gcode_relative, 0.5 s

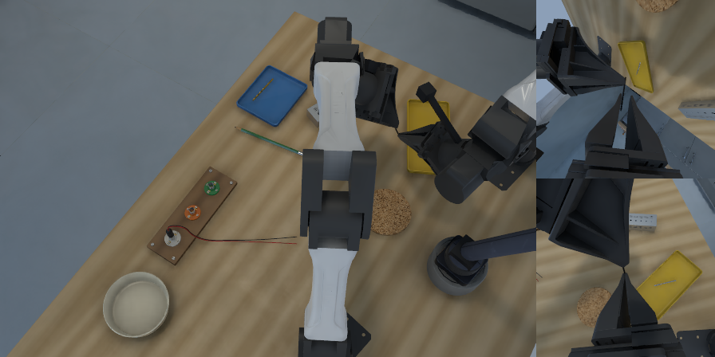R 219 -90 123, 66 -2 -75, 8 -99 9, 1. L 250 -86 140, -40 -66 -64, 84 3 -54, 14. Camera -19 452 1018, 35 -30 -89, -70 -71 -4

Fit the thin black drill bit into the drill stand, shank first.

T1 G91 G1 X0.0 Y0.0 Z0.0 A0.0 B0.0 C0.0 S0.0
T2 G91 G1 X-5.0 Y-1.0 Z-4.7 A-0.1 B0.1 C-0.1 S14.0
